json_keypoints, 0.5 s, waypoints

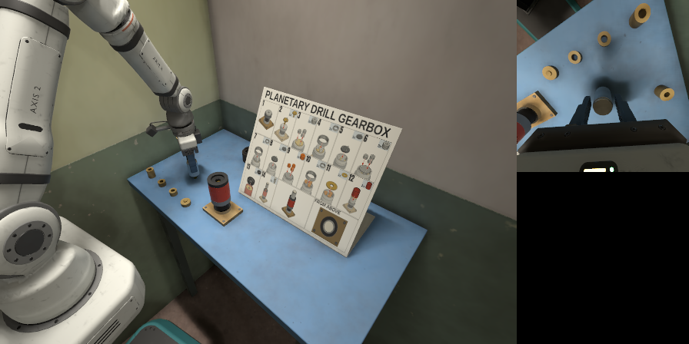R 520 79 59, 0 -1 -100, 59 81 0, 44. Base. Camera 35 -482 593, 66 42 -63, 51 -86 -3
{"arm": {"points": [520.0, 79.4, 179.2, 501.6, 52.8, 59.3, 539.3, 104.2, 59.1]}, "base": [0.0, 0.0, 0.000]}

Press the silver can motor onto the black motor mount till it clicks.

{"arm": {"points": [520.1, 79.5, 179.0, 508.6, 62.1, 59.0, 532.6, 95.0, 58.9]}, "base": [0.2, 0.0, 0.000]}
